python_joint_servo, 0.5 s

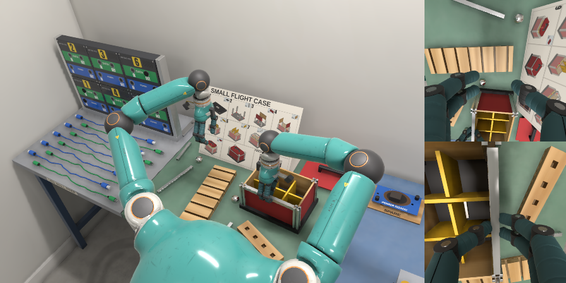R joints 138 43 -96 102 117 -74 -96, 429 14 127, -6 1 -100, -100 4 6, 6, tips 0 -12 144, 12 11 146, -12 11 146. L joints 128 83 -78 96 -69 103 44, 499 290 248, 0 0 -100, 100 0 0, 44, tips 0 31 145, 12 -30 147, -12 -30 147. Torso joints 387. Base. Camera -337 -371 1124, 60 47 -65, 52 -84 -12
right.servo_j([2.412, 0.742, -1.676, 1.774, 2.041, -1.295, -1.677])
right.gripper.move(0.006)
right.move_thumb(0.000, -0.012, 0.144)
right.move_index(0.012, 0.011, 0.146)
right.move_middle(-0.012, 0.011, 0.146)
left.servo_j([2.239, 1.444, -1.355, 1.678, -1.204, 1.801, 0.772])
left.gripper.move(0.044)
left.move_thumb(0.000, 0.031, 0.145)
left.move_index(0.012, -0.030, 0.147)
left.move_middle(-0.012, -0.030, 0.147)
torso.move(0.387)
base.move(0.000, 0.000, 0.000)

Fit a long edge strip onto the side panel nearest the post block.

right.servo_j([2.411, 0.742, -1.676, 1.774, 2.041, -1.295, -1.676])
right.gripper.move(0.012)
right.move_thumb(0.000, -0.016, 0.145)
right.move_index(0.012, 0.016, 0.146)
right.move_middle(-0.012, 0.015, 0.147)
left.move_thumb(0.000, 0.032, 0.145)
left.move_index(0.012, -0.030, 0.146)
